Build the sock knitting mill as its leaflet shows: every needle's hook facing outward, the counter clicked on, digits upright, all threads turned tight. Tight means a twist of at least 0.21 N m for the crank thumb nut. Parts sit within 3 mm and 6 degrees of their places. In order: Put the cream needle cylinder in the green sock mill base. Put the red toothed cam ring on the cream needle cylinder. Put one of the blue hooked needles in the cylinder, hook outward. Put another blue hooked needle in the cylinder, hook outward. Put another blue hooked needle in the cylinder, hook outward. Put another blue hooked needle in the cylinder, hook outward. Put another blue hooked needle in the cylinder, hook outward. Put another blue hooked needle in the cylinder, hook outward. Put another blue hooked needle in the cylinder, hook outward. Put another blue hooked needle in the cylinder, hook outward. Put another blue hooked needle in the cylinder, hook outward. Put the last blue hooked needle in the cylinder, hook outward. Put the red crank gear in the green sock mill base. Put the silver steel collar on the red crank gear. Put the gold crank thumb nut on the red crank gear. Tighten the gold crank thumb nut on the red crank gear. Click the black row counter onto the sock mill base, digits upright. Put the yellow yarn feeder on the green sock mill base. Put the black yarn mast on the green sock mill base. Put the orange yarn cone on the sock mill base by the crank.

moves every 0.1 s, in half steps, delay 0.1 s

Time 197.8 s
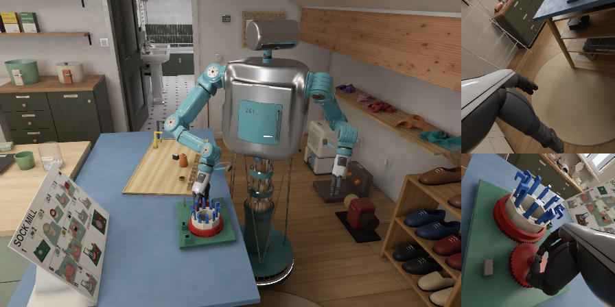C527 R473691503501600500452500412005t518532606i519560608m506545563e439635582 L615677522502599515529485594096t515512623i521394624m504394625e636633607

R502510501
R500506500
hold
hold
R499500502t500501499i500496498
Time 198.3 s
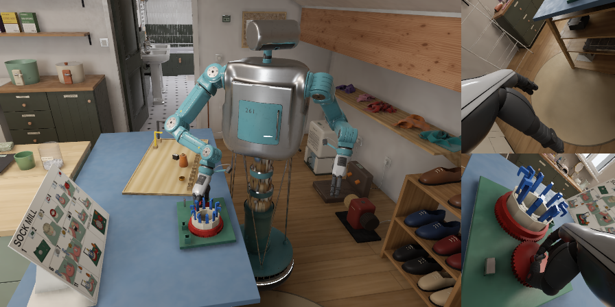C527 R473692503500600500452500412005t518532606i519560608m506545563e439635582 L615677522502599515529485594096t515512623i521394624m504394625e636633607

Rt500501500i500499500
R500498500t500499500i500501500
Rt500498500
Rt500498500i500502500
R500498500t500497500i500502500
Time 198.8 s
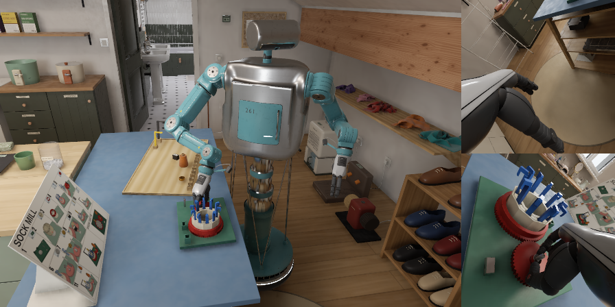C527 R473692503500600500452500412008t518530606i518562608m506545563e439635582 L615677522502599515529485594096t515512623i521394624m504394625e636633607

R500482500t499495500i499506499m500499502
R500464500t499497500i499504500m500499506
R500452503500506500500i499503500m500499509
R499448507500516500500m500499507
R500450513500534500500m500500505
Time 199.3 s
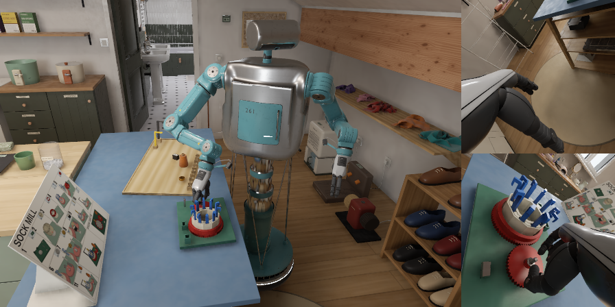C527 R473684503500600499449500414013t517527606i517567608m506543570e438634581 L615677522502599515529485594096t515512623i521394624m504394625e636633607

R501458518500550500500m500501503e526508477
R500470523502558501500m500501502
R498482522502560501500
R500502520502552501500
R500520516502540501500
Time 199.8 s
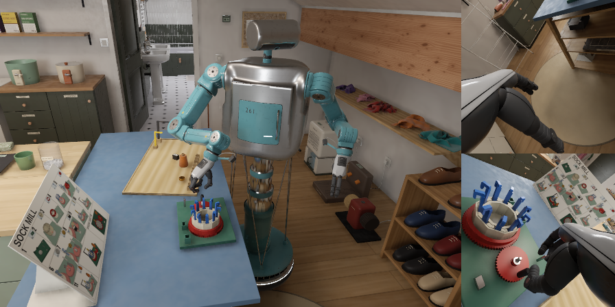C527 R473676509500600500416500446014t517527606i517567608m506544574e447638576 L615677522502599515529485594096t515512623i521394624m504394625e636633607

R500532510502526501500
R501534506500512500500
R499522502499504502500
hold
hold
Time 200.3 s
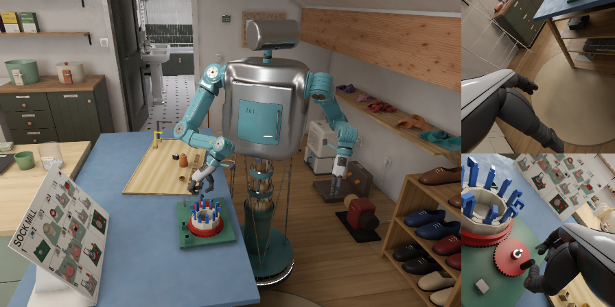C527 R473682510499600500408499461014t517527606i517567608m506544574e451641577 L615677522502599515529485594096t515512623i521394624m504394625e636633607

hold
R500512500
R500522500t500503500i500497500
R501528498t501505500i501495500
R501524498i501495500e500500500
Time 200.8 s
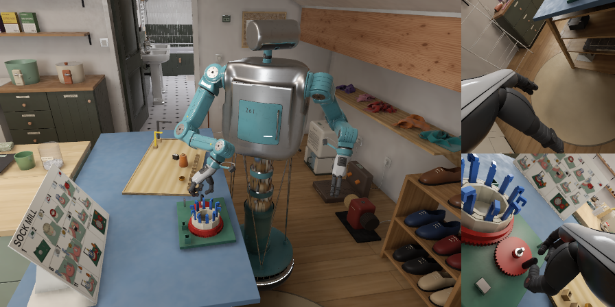C527 R473686510499600500408499461010t517529606i517565608m506544574e451642578 L615677522502599515529485594096t515512623i521394624m504394625e636633607

R500514500i501494500
Ri501495500
Rt500501500i501495500
R500500500t499502500i500494500
Rt499500500i500499499
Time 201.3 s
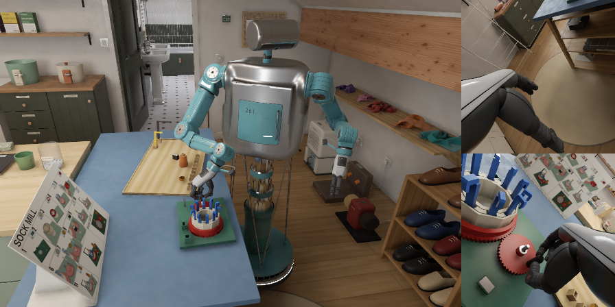C527 R473688510499600500408499461004t518532607i519558609m506544574e451641578 L615677522502599515529485594096t515512623i521394624m504394625e636633607

Rt500501499i500498498
Rt501504498i501496497m500500497
R498500499t501505497i501495497
R496500499m500500497
R496500499t500505497i501494497m500500497
Rt500505498m500500497
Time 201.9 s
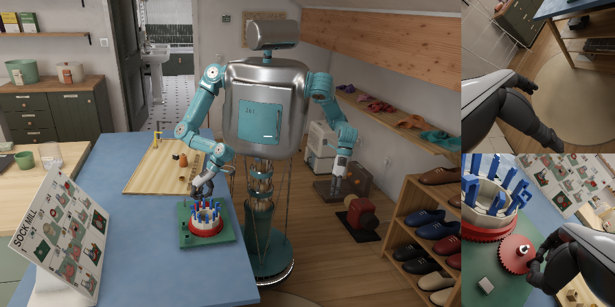C527 R473688510499600500408499460002t518533606i519558608m507544570e451641578 L615677522502599515529485594096t515512623i521394624m504394625e636633607

Rm500500497
Rt500503499i501495498m500500497
Rt500502499i500496499m500500497
Ri500497499
Rt500501499i500499499m500500501
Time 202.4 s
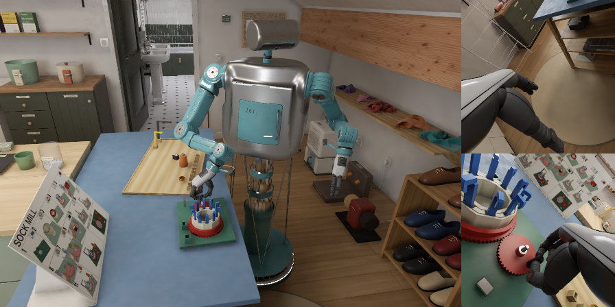C527 R473688510499600500408499461002t518533606i518558608m507544565e451641578 L615677522502599515529485594096t515512623i521394624m504394625e636633607

Rt500499500i500500499m500500502
Rt500498500i500501500
Rt500497500i500502500
Rt500497501i500503500
Rt500495500i500507500m500500501
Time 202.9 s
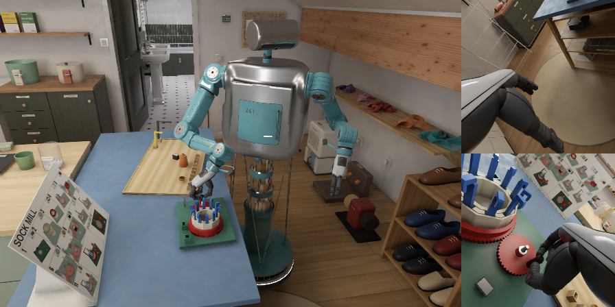C527 R472688510499600500408499461007t518530607i518560608m507544567e451641578 L615677522502599515529485594096t515512623i521394624m504394625e636633607

Rt499497500i499506500m500500504
Rm500500505
Rm500500505
hold
hold
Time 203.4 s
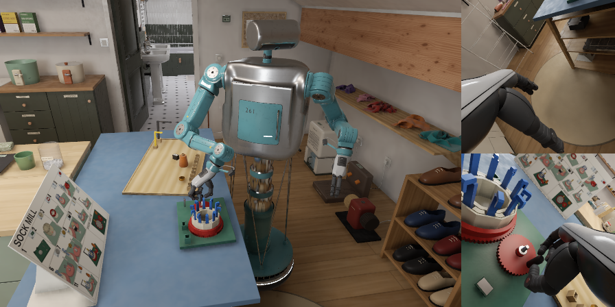C527 R472688510499600500408499461013t517527607i517566608m507544574e451641578 L615677522502599515529485594096t515512623i521394624m504394625e636633607

Rm500500501
hold
R500496500
R500478500
R500456500
R500448500
R500454500
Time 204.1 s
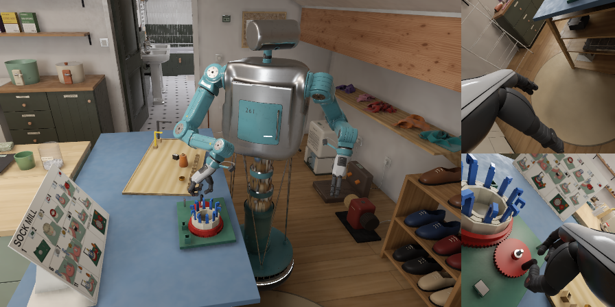C527 R472680510499600499408499461013t517527607i517566608m507544574e450640577 L615677522502599515529485594096t515512623i521394624m504394625e636633607

R500472500
hold
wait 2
Rt501500501i500501502m500500501
Rt501494509i500509511m499501512
Rt502480517i500524517m498514535
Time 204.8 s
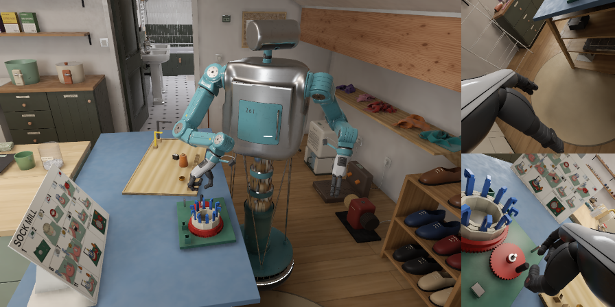C527 R472677510499600500408499461013t517527607i517567610m507544575e449639576 L615677522502599515529485594096t515512623i521394624m504394625e636633607

Rt501470516i504533513m499537547
Rt498469507i505525504m501557536
Ri506512499m502543517
Rt497489498i504506499m501527502
Rm500512499
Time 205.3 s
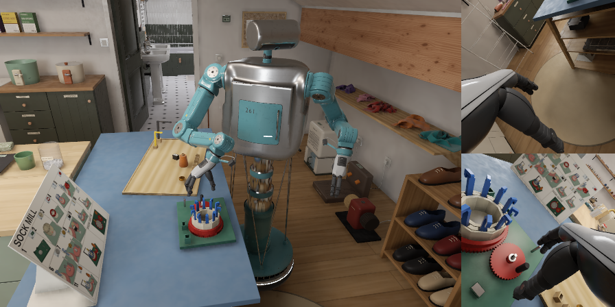C527 R472677510499600500408499461096t516490623i523604625m506599626e449639576 L615677522502599515529485594096t515512623i521394624m504394625e636633607

Rm500507499
hold
hold
R498490503500498500500t500505501i500491501m500494500
R493482509500494500500t500511501i500485501m500488500
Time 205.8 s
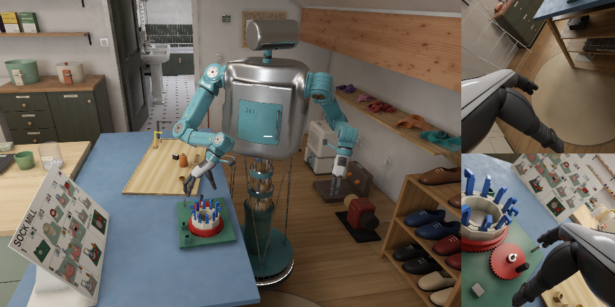C527 R472677510499600500408499460096t515488623i524605624m506606625e449639576 L615677522502599515529485594096t515512623i521394624m504394625e636633607

R486480522500484500500t500513501i500486500m500488500
R479482537501474498500t500513500i500489500m500488500
R472488552501464498500t500513500i500488500m500488500e430476560
R466494563500458500500t500513500i500487500m500488500
R463500567500456500500t500513500i500488500m500488500
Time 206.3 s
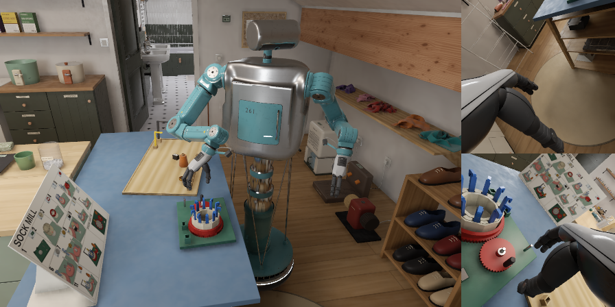C527 R467672519500600500419499441062t515507624i524583625m506586625e435634589 L615677522502599515529485594096t515512623i521394624m504394625e636633607

R463502567501454498500t500512500i500495500m500488500
R463506567501454498500i500495500m500495500
R464510569501454498500t500502500m500495500
R465514567500454500500t500498500i500499500m501500500
R464516566500454500500t500502500i500499500m500497500
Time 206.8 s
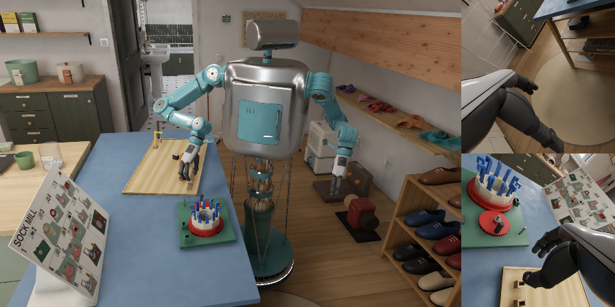C527 R457674538500600500451500413038t515520624i524572625m506574625e417615615 L615677522502599515529486594096t515512623i521394624m504394625e636633607

R464518566501454498500t500501500m500499500
R465520564500456497500t500502500
R466524560500458497500t500506499i500497499m500497499
R468528557501460498500t500501500i500501500m500499500
R474528546500466500500i500501500m500501500
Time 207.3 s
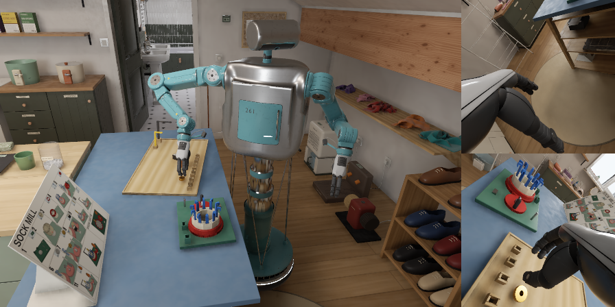C527 R447680556500600500494500400032t515523624i524571625m506571625e412591629 L615677522502599515529486594096t515512623i521394624m504394625e636633607

R482528536500476500500
R490526523501486498500m500501500
R493522512501492498500
hold
R500504500
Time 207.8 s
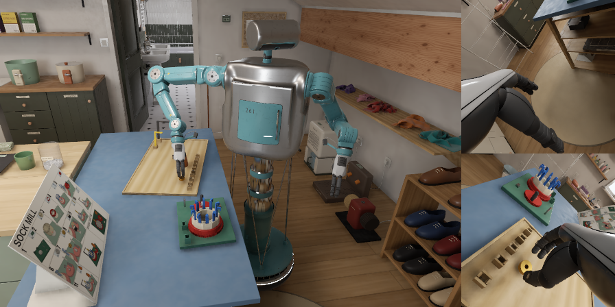C527 R444686562500600501507501400036t515522624i524572625m506573625e413588630 L615677522502599515529485594096t515512623i521394624m504394625e636633607

hold
R500500500
hold
R500502500
R500514497499500502500
R498526493t500503500i500498500m500498500
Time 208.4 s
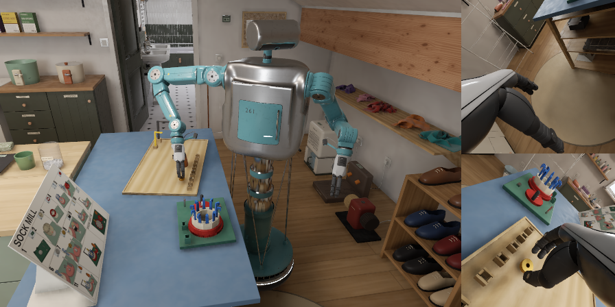C527 R444686562500600500507500400036t515522624i524572625m506573625e413590630 L615677522502599515529485594096t515512623i521394624m504394625e636633607

R499532494t500505500i500496500m500495500
R500530497
R500518500t500504500i500496500m500495500
Rt500499500i500496500m500495500
R500500500i500496500
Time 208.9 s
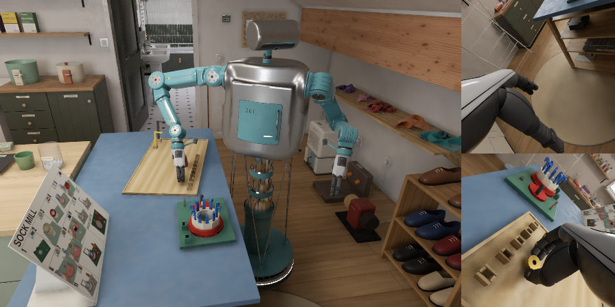C527 R444693561500600500507500400025t515526624i524567625m506566625e413595629 L615677522502599515529485594096t515512623i521394624m504394625e636633607

Ri500496500m500498500
Ri500496500m500501500
Rt500501500i500501500m500499500
Rt500505499i500499499m500498499
Rt501508499i499498499m500496499
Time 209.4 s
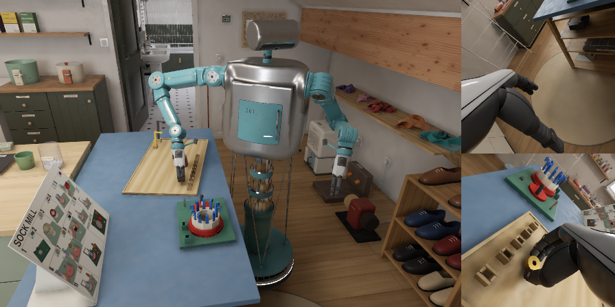C527 R444693561500600500507500400025t515524624i524565625m506565625e413595629 L615677522502599515529485594096t515512623i521394624m504394625e636633607

Rt500506499m500498499
R500498500m500497499
R500488500t500506499i500497500
R500476500t500507499m500496499
R500472500t500508498i500495499m500495499
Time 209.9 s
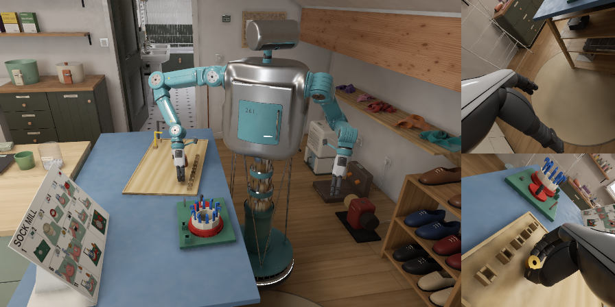C527 R444691561500600500507500400023t515526624i524564625m506564625e413593630 L615677522502599515529485594096t515512623i521394624m504394625e636633607

R500474500t500509498
R501484498i499494498m500494498
R500494500t501510498i499495499
hold
hold
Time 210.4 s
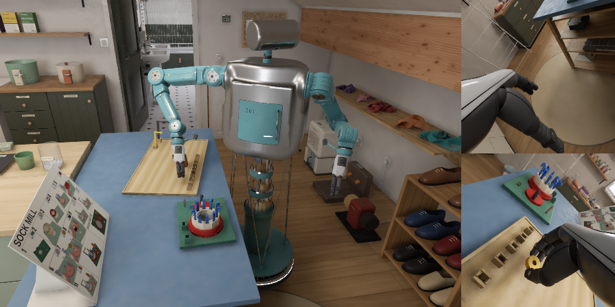C527 R444687561500600500507500400022t515526624i524563625m507563625e413590630 L615677522502599515529485594096t515512623i521394624m504394625e636633607

R516488500498492499500m499494498
R534474499498484499500t501511498
R562468495500468500500i499494498
R587468492502452501500t501511497
R596472484500440500500
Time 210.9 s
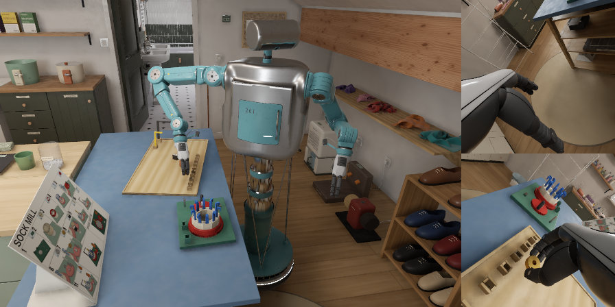C527 R454682560500600500524500403021t515526625i524563625m506563625e413591629 L615677522502599515529485594096t515512623i521394624m504394625e636633607

R592476476500434500500t501512497
R585480470500432500500
R577484463500432500500e500554434
R563486458500432500500
R553488452500432500500
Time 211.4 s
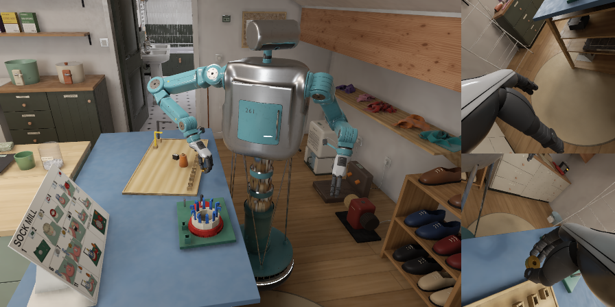C527 R478676551499600499579500439021t515526624i524563625m506563625e413604615 L615677522502599515529485594096t515512623i521394624m504394625e636633607

R543490448500432500500
R534490443498432499500
R524492437500432500500
R514496430500432500500
R503498424500432500500
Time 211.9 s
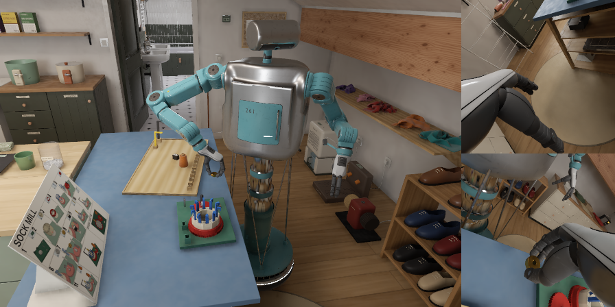C527 R486674535500600499600500497021t515526624i524563625m506563625e419614588 L615677522502599515529485594096t515512623i521394624m504394625e636633607

R493498421500432500500
R482502415497432500500
R472506409497434500500
R462512409499440502500
R457518416499446502500
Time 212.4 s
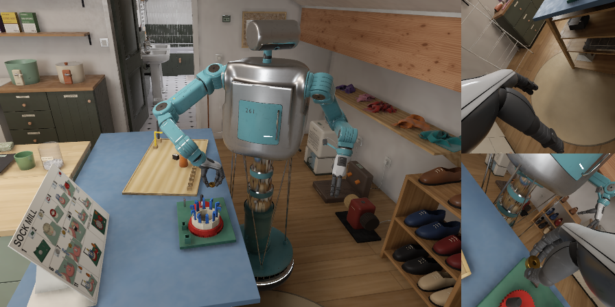C527 R481675512502600499583499555021t515526624i524563625m506563625e437614560 L615677522502599515529485594096t515512623i521394624m504394625e636633607

R464522439499462502500
R474524462498478503500
R482518484499490504500
hold
hold
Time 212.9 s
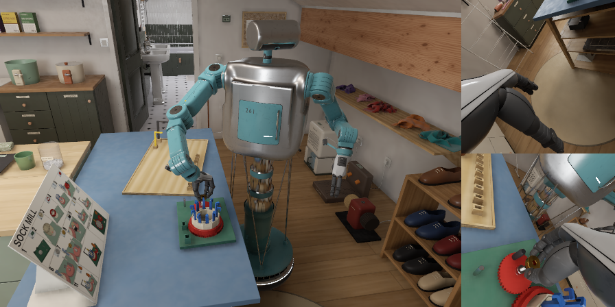C527 R475679503502600499570499571021t515526624i524563625m506563625e450612549 L615677522502599515529485594096t515512623i521394624m504394625e636633607

R498502499499500502500t500512497
hold
hold
hold
R500502500
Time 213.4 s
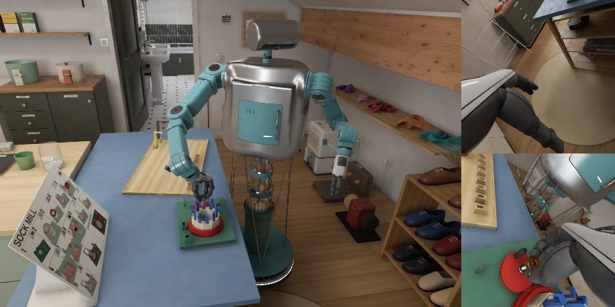C527 R475679503501600499570500571021t515527624i524563625m506563625e450612549 L615677522502599515529485594096t515512623i521394624m504394625e636633607

R498506499
R498510499
R500510500
R500510500
R500512500
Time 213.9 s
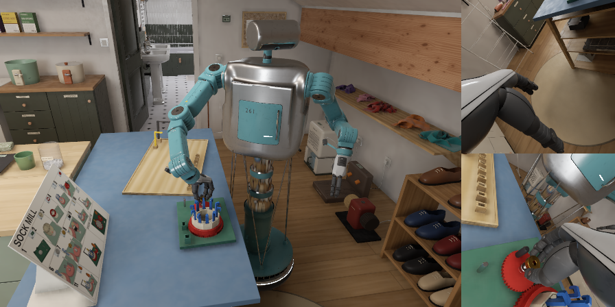C527 R475682503501600499570500571021t515527624i524563625m506563625e451613549 L615677522502599515529485594096t515512623i521394624m504394625e636633607

R500512500
R500510500
R500506500
hold
hold
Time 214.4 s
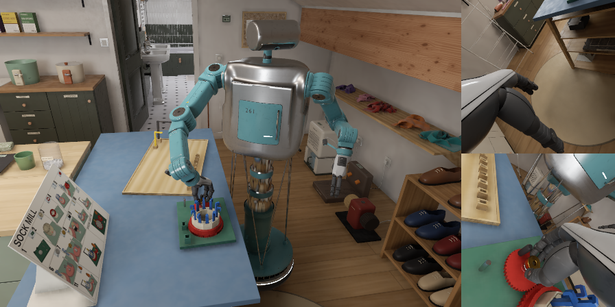C527 R475684503501600499570500571021t515526624i524563625m506563625e452614548 L615677522502599515529485594096t515512623i521394624m504394625e636633607

hold
R500502500500500503500
R498502499500504503500t501515496i498493498m500493497
R498500499502522501500m500492497
R498502499500546500500t501515496e460506525
R498502499500572500500i499492498
R500502500500594500500
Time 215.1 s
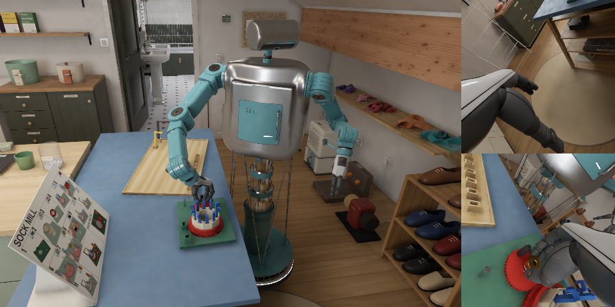C527 R475684503499600499585501553021t515527624i523563625m506563625e445615554 L615677522502599515529486594096t515512623i521394624m504394625e636633607

R498502499498606499500e418516586
R497502500498608499500
R497502500498604499500
R497502500498598499500t501512497i499494498m500494497
R499502502500582497500t501505499i499498499m500497499
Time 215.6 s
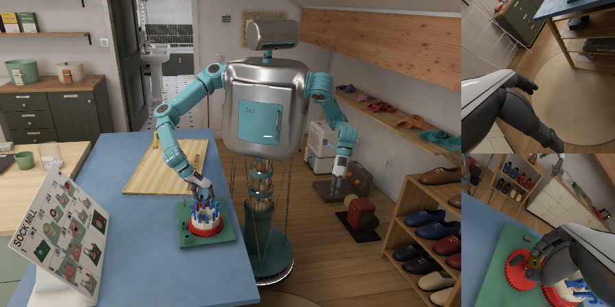C527 R475684502499600500589501455021t514527624i524563625m506563625e428617575 L615677522502599515529486594096t515512623i521394624m504394625e636633607

R499502502500562497500t500499500i500501500m500501500
R499502502500522500500i500501500
R499502502500476500500t501498500i500502500m500501500
R499502502500438500500t501498500i500502500m500502500
R500502500500416500500t500497500i500503500m500502500
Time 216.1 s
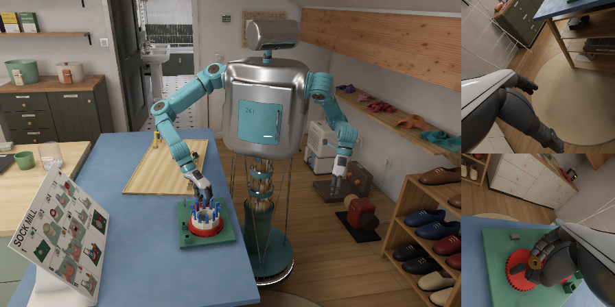C527 R474684502499600500583500445026t514525624i524566625m506565626e427617576 L615677522502599515529485594096t515512623i521394624m504394625e636633607

R500500500500404500500t500499500m500502499
R501498498500396500500i500501500
R501498498500394500500e570482410
R501500498500394503500t501501500i500499500
R498498499500406503500t501505500i500496500m500496500
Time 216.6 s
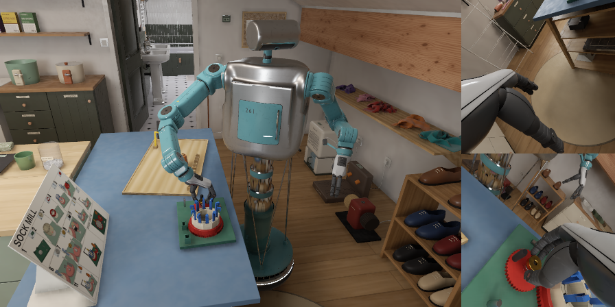C527 R474684503501600499595500532029t514523624i524568625m506568625e443615555 L615677522502599515529485594096t515512623i521394624m504394625e636633607

R500498500502428501500
R498500499500470503500t500501500i500499500m500499500
R500500500500516503500t500505499i499498500
R500502500499558502500t500513497i499495499m500497499
R500502500499586502500t501519494i498492497m500494497e422514564
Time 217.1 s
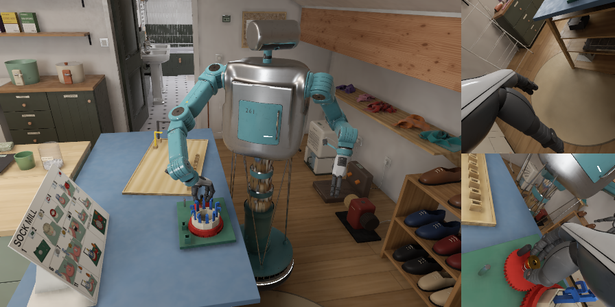C527 R475684502500600500582500557025t515526624i524565626m506566625e446615553 L615677522502599515529485594096t515512623i521394624m504394625e636633607

R499500502500602500500t502517495
R500500500500606500500t503518495i499490497m499493498
R500500500498604499500
R500500500498602499500e445496574
R500500500498590499500t502509498i499495499m500496499
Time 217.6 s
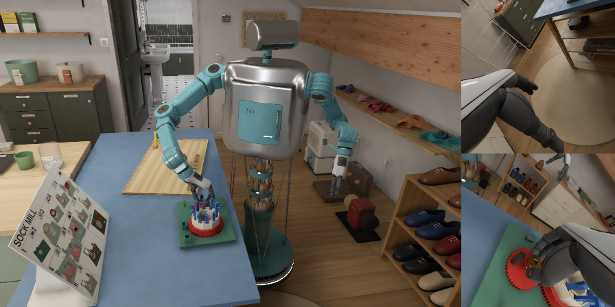C527 R474684502499600500592501461020t514528624i525564625m506564625e428617573 L615677522502599515529486594096t515512623i521394624m504394625e636633607

R502500501498572499500t500501500i499500500m501500500
R502500501498538499500t500499500i499501500m501501500
R502500501498492499500t500499500i499502500m500502500
R500502500500452500500t501499499m500502499
R498502499500424500500m500501499
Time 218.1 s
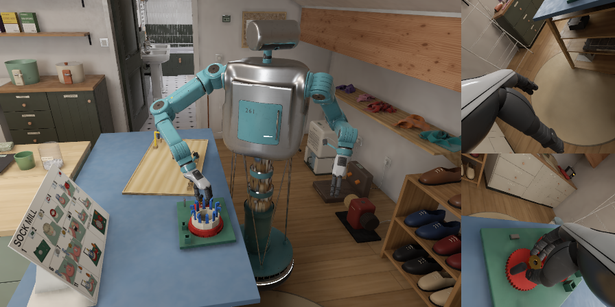C527 R474684503499600500581500441025t513526624i524566625m506566625e426616576 L615677522502599515529485594096t515512623i521394624m504394625e636633607

R501500498500408500500
R501498498500398500500
R501498498500394500500
R501498498502394501500
R500500500502400501500t501498501i500497500m500498501
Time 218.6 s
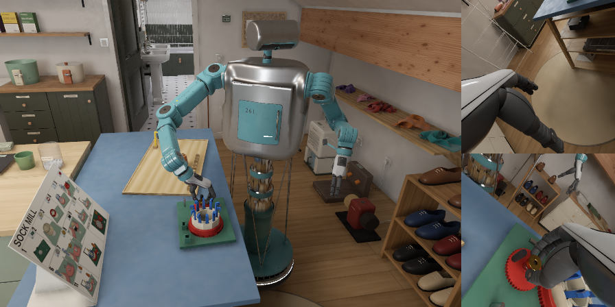C527 R474684502500600499594500534026t514525623i524566625m506567624e441615557 L615677522502599515529485594096t515512623i521394624m504394625e636633607

R500498500500420503500m500497501
R500498500500450503500m500497501
R497500500500496503500t501505499i500497499m500500499e502492494
R497502500500542503500t501513497i499494498m500497498e460500525
R497502500499578502500t502517496i499492497m500496497
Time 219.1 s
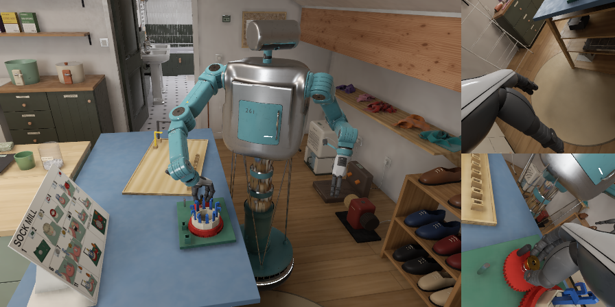C527 R475684502500600500579500561024t515525624i524564625m506565625e448613551 L615677522502599515529485594096t515512623i521394624m504394625e636633607

R500502500500598500500t503516496i499492497m500494498
R499500502500606500500i499491497
R499500502498608499500t504516496e427506587
R499500502498604499500m499494498
R499500502500598497500t503512497i498493498m499495498
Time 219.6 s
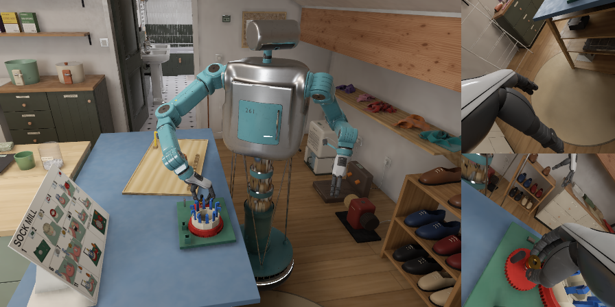C527 R474684502498600500597502477022t514527623i524564625m507564624e429616571 L615677522502599515529485594096t515512623i521394624m504394625e636633607

R500500503500580497500t501504499i499497499m500498499
R500500503498556499500t500499500i500501500m501501500
R502500501498512499500t500498500m501501500
R499500502498470499500i500501500m500501500
R500502500500436500500
